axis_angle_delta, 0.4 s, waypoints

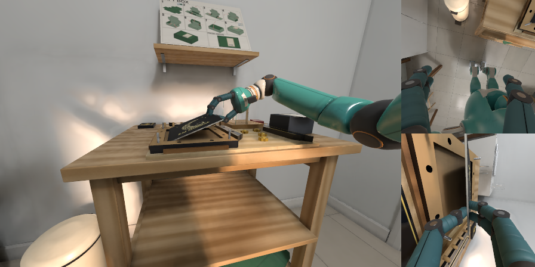R 595 -242 886, 15 89 -42, 1 43 90, 0, tips 0 -7 144, 12 7 146, -12 6 146. L 359 192 1070, 0 0 -100, 0 -100 0, 126, tips 0 75 145, 12 -74 147, -12 -74 147. Base. Camera 178 -35 925, 91 -36 -22, -37 -93 0

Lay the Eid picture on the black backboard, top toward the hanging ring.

right position: -1.2 0.1 -0.3; rotation: -0.40 0.82 -0.40 1.1; thumb: 0.0 3.2 -2.2; index: 0.0 -2.8 -1.7; middle: 0.0 -2.7 -1.6
base: 0.0 0.0 0.0
